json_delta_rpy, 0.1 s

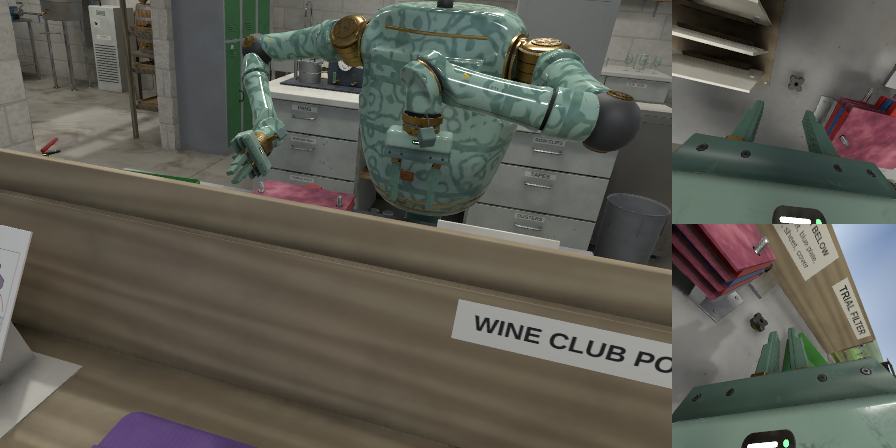R 423 -298 111, 91 34 -25, 35 -29 89, 14. L 414 163 192, -1 1 -100, 36 -93 -1, 55. Base. Camera 1197 553 527, -74 -52 -42, -60 80 7

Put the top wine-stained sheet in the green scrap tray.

{"right": {"position": {"x": -11.3, "y": 11.6, "z": -1.0}, "rotation": {"roll": -1.7, "pitch": -3.0, "yaw": 2.3}}}
